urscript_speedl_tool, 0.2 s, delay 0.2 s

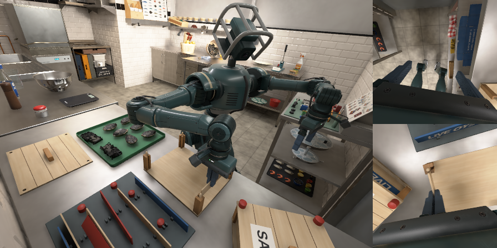R 116 437 378, 1 100 0, -75 1 67, 3. L 523 390 567, 0 100 0, -82 0 -57, 110. Base. Camera 543, 4 51 86, 100 -8 0

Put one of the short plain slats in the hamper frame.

speedl(in_tool([-0.002, 0.004, 0.115, 0.00, 0.00, 0.00]), a=5) # right
rq_move(255) # right
speedl(in_tool([0.000, 0.000, 0.000, 0.00, 0.00, 0.00]), a=5) # left
rq_move(0) # left
set_base([0.000, 0.000, 0.00])
